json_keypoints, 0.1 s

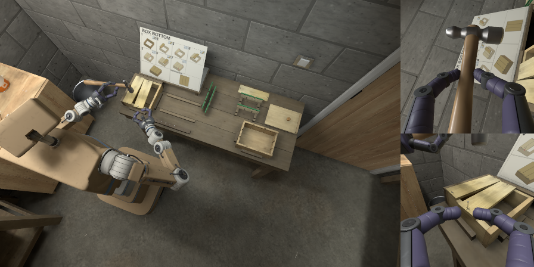R 386 -109 123, 60 76 -24, 79 -62 0, 15, tips 0 -16 130, 0 15 130. L 446 45 229, 79 -58 20, -3 -35 -94, 16, tips 0 16 145, 0 -16 146. Base. Camera -14 -662 1385, 29 12 -95, 35 -94 -1
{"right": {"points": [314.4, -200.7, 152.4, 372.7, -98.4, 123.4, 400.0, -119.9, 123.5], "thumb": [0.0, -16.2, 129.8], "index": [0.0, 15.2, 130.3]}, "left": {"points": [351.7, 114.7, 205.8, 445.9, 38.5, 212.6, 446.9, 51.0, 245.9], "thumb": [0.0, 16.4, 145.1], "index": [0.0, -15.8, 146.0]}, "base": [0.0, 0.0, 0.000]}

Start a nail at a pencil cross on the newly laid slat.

{"right": {"points": [314.8, -201.1, 151.9, 373.2, -98.8, 123.0, 400.5, -120.2, 123.1], "index": [0.0, 15.2, 130.4]}, "left": {"points": [353.7, 114.5, 214.5, 448.1, 41.2, 230.0, 448.7, 49.0, 249.1], "thumb": [0.0, -11.0, 131.1], "index": [0.0, 21.2, 122.6]}, "base": [0.0, 0.2, 0.000]}
